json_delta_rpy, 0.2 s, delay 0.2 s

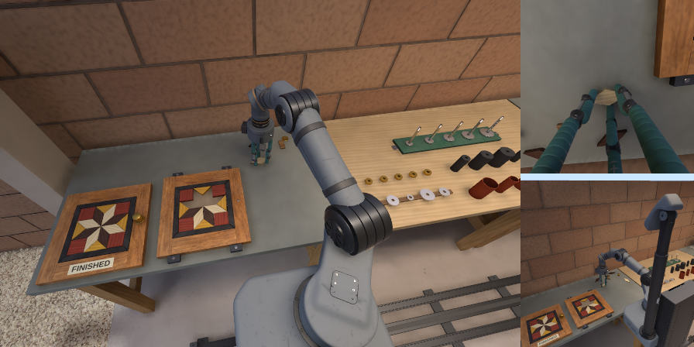R 665 41 20, -1 0 -100, -59 81 1, 41. Base. Head -10 52. Camera 14 156 768, 61 -11 -79, -17 -99 0

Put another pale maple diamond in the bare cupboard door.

{"arm": {"position": {"x": -2.3, "y": 3.5, "z": 14.7}, "rotation": {"roll": 0.0, "pitch": 0.0, "yaw": -0.5}, "grip": 0.28}}
